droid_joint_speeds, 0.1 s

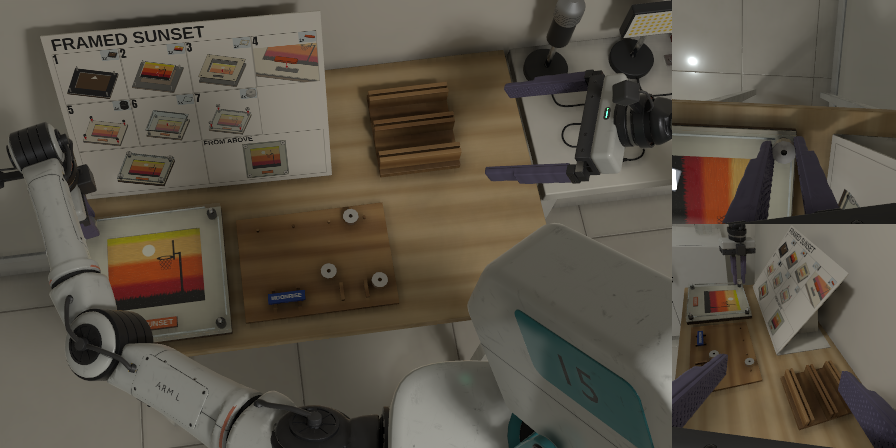R joints 81 43 -77 97 112 -47 146, 531 -1 1066, 19 82 -54, 98 -22 0, 128. L joints 49 59 -31 46 -119 92 87, 453 642 845, 0 0 -100, 93 36 0, 24. Torso joints 377. Base. Camera -64 210 2131, 38 2 -92, 5 -100 0

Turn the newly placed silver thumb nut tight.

[0.00, 0.00, 0.00, 0.00, 0.00, 0.00, 0.00, 0.00, 0.06, 0.05, -0.20, 0.01, 0.15, -0.06, -1.92, 0.84, 0.000, 0.000, 0.000, 0.00]
